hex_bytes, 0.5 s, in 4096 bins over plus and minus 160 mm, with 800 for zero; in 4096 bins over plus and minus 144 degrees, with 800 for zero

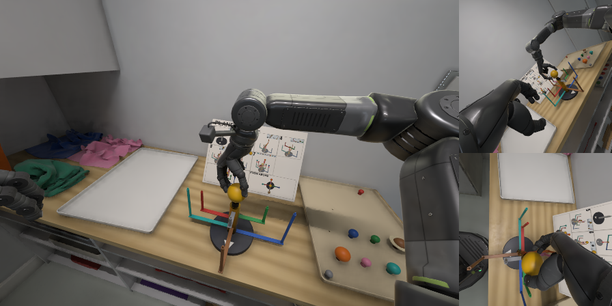R 38 311 305, 30 88 -36, -56 47 68, 55, tips 15 12 124, 24 82 125, 6 82 126, -10 41 60, -22 42 54. L -267 197 111, 30 91 29, -65 42 -63, 42, tips 15 -18 124, 24 -75 125, 6 -75 125, -10 -40 66, -22 -39 59. Base. Head -23 23. Camera 1275, 4 53 85, 100 -7 0

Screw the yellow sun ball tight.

8307E680C8006665046CF8008008008008008008008008008017FF8207FE7F981D8008008008008008008F4800800800800800800800800800800800800800800800800800800800800
